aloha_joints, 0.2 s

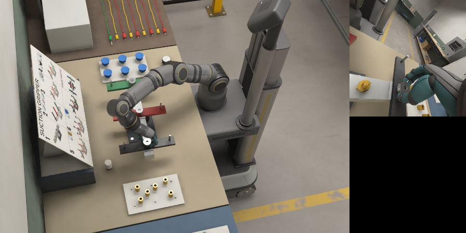R joints -11 48 40 43 8 107 -103, 419 280 943, 0 0 -100, -84 53 0, 25, tips 13 20 105, 20 58 106, 6 58 105. Torso joints 390. Base. Camera 602 1211 2491, -17 -54 -82, -97 23 5
[-0.192, 0.833, 0.697, 0.751, 0.133, 1.868, -1.798, 0.31, 0.013, 0.020, 0.105, 0.020, 0.058, 0.106, 0.006, 0.058, 0.105, 0.390, 0.000, 0.000, 0.000]

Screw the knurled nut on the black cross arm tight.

[-0.172, 0.810, 0.696, 0.790, 0.148, 1.833, -1.772, 0.11, 0.014, 0.033, 0.101, 0.019, 0.052, 0.104, 0.006, 0.054, 0.104, 0.390, 0.000, 0.000, 0.000]
